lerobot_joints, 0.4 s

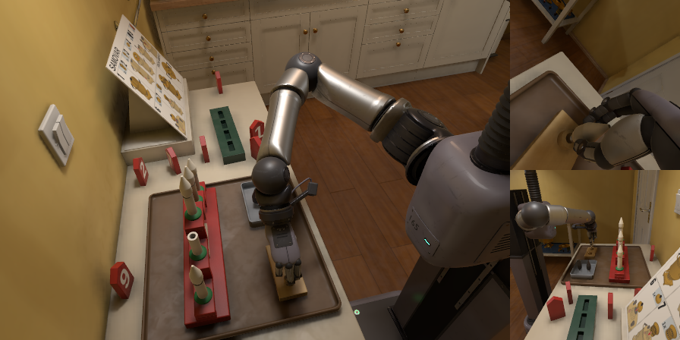R joints 117 54 62 125 -62 -44 -32, 372 -27 70, 0 0 -100, 3 100 0, 17, tips 13 25 104, 19 54 105, 6 54 105, -8 34 53. Torso joints 688. Base. Camera 471 297 666, -10 -72 -68, -98 20 -6
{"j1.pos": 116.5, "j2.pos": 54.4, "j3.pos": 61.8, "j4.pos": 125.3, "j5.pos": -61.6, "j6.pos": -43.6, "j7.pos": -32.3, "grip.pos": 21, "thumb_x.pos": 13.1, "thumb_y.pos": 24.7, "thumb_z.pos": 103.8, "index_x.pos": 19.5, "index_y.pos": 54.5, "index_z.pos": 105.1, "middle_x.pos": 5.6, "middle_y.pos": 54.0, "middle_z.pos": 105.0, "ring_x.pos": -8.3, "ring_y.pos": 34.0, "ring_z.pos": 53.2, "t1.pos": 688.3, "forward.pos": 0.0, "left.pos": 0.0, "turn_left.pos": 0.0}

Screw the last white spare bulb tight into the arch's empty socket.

{"j1.pos": 117.3, "j2.pos": 52.0, "j3.pos": 71.3, "j4.pos": 110.2, "j5.pos": -48.2, "j6.pos": -59.5, "j7.pos": -45.0, "grip.pos": 3, "thumb_x.pos": 13.0, "thumb_y.pos": 33.7, "thumb_z.pos": 101.8, "index_x.pos": 18.8, "index_y.pos": 49.4, "index_z.pos": 104.1, "middle_x.pos": 4.6, "middle_y.pos": 49.0, "middle_z.pos": 103.0, "ring_x.pos": -8.3, "ring_y.pos": 34.0, "ring_z.pos": 50.4, "t1.pos": 688.6, "forward.pos": -0.1, "left.pos": 0.1, "turn_left.pos": 0.0}
